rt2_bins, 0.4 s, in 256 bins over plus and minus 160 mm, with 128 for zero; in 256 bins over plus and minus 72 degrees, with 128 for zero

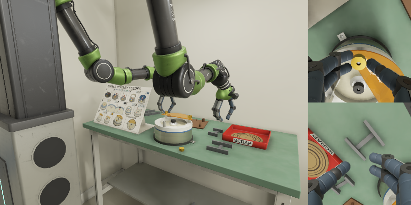R 610 -266 159, 0 -1 -100, -82 57 0, 30, tips 0 -24 145, 12 24 147, -12 23 147. L 634 76 138, -5 3 -100, 83 -56 -6, 22, tips 0 19 146, 12 -19 147, -12 -20 146. Base. Camera -271 -496 409, 79 58 -20, 59 -81 -1

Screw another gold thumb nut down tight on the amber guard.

0 128 128 128 128 128 128 194 128 128 128 128 128 128 128 128 128 128 127 128 128 128 120 252 128 126 128 128 133 128 128 131 128 128 128 128
